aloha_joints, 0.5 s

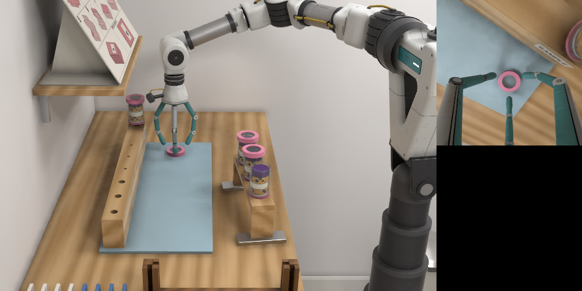R joints 95 65 -115 71 -81 70 -80, 551 -486 41, 0 0 -100, -11 -99 0, 69, tips 0 -41 200, 36 21 199, -36 21 200. Torso joints 413. Base. Camera 685 1235 868, -14 -89 -43, -99 15 1
[1.651, 1.132, -2.006, 1.236, -1.421, 1.224, -1.389, 0.40, 0.000, -0.041, 0.200, 0.036, 0.021, 0.199, -0.036, 0.021, 0.200, 0.413, 0.000, 0.000, 0.000]

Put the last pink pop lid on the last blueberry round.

[1.616, 1.123, -2.006, 1.223, -1.419, 1.191, -1.393, 0.38, 0.000, -0.040, 0.200, 0.034, 0.020, 0.199, -0.035, 0.020, 0.199, 0.413, 0.000, 0.000, 0.000]
